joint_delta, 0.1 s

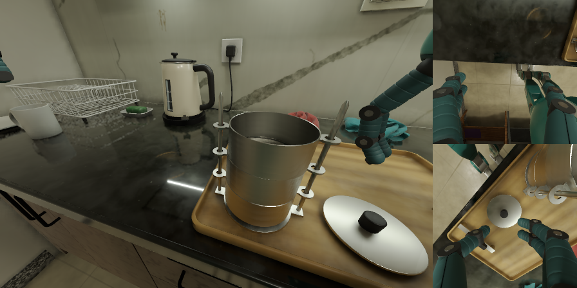R joints 96 61 -82 120 96 -80 30, 373 -139 977, 1 -1 -100, 66 75 0, 46, tips 0 -34 145, 12 29 146, -12 29 146. L joints 10 116 10 131 -62 81 -46, 275 343 1065, 0 0 -100, 0 -100 0, 126, tips 0 75 145, 12 -74 147, -12 -74 147. Torso joints 487. Base. Head 18 30. Camera 194 27 1069, 82 26 -50, 30 -95 0

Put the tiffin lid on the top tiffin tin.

R471490485500461520507498t500502500i500502500m500502500 L500499500500500500500500 B500500500
